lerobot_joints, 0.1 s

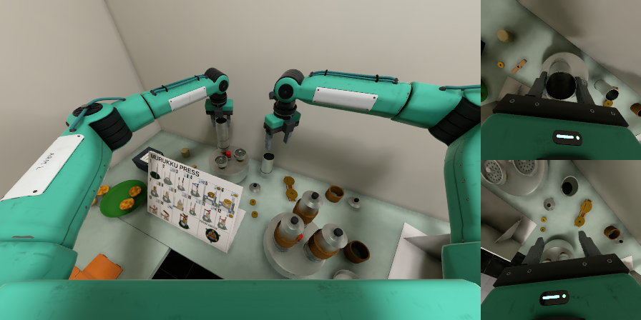R joints 100 35 -97 100 98 -88 38, 589 -139 323, -1 0 -100, 44 -90 0, 71. L joints 89 16 -88 63 81 -85 46, 770 86 284, 17 1 -99, -1 -100 -1, 56. Torso joints 709. Base. Head 0 47. Camera 138 -1 719, 68 0 -73, 0 -100 0
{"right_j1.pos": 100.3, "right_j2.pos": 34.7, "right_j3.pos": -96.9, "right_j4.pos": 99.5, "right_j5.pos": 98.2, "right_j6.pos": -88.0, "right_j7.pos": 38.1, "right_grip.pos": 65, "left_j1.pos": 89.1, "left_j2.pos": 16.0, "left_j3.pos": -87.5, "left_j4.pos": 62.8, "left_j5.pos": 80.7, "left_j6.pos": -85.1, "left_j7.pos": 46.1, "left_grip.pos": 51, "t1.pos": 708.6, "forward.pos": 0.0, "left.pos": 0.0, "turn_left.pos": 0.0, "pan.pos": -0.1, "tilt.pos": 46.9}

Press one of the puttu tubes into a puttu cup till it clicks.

{"right_j1.pos": 100.3, "right_j2.pos": 34.7, "right_j3.pos": -96.9, "right_j4.pos": 99.6, "right_j5.pos": 98.2, "right_j6.pos": -88.0, "right_j7.pos": 38.2, "right_grip.pos": 65, "left_j1.pos": 88.8, "left_j2.pos": 16.0, "left_j3.pos": -87.6, "left_j4.pos": 62.9, "left_j5.pos": 80.4, "left_j6.pos": -84.8, "left_j7.pos": 46.3, "left_grip.pos": 41, "t1.pos": 708.7, "forward.pos": -0.1, "left.pos": 0.0, "turn_left.pos": 0.0, "pan.pos": -0.1, "tilt.pos": 47.0}
